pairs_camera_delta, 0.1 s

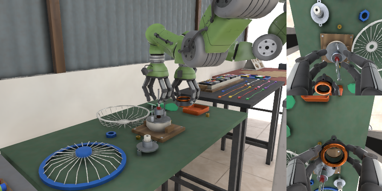R 188 15 1004, 1 97 23, 75 14 -65, 62, tips 19 -39 146, 18 39 147, -18 41 147, -18 -42 147. L 57 13 914, 1 97 23, -75 -14 65, 40, tips 18 29 146, 18 -26 146, -18 -27 146, -18 27 146. Base. Camera 1143, -1 -97 -23

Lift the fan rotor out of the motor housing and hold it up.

R: position x=+27 y=+36 z=+21 rotation rx=+0.2 ry=+0.0 rz=+0.0 grip=-15 thumb thumb_x=-1 thumb_y=+23 thumb_z=-5 index index_x=+0 index_y=-32 index_z=-8 middle middle_x=+1 middle_y=-36 middle_z=-9 ring ring_x=+0 ring_y=+36 ring_z=-9 | L: position x=+9 y=+2 z=+27 rotation rx=+0.3 ry=+0.0 rz=-0.1 grip=+6 thumb thumb_x=+0 thumb_y=+2 thumb_z=+1 index index_x=+0 index_y=-4 index_z=+1 middle middle_x=+0 middle_y=-4 middle_z=+1 ring ring_x=+0 ring_y=+4 ring_z=+1 | base forward=+0 left=+0 turn_left=+0.0
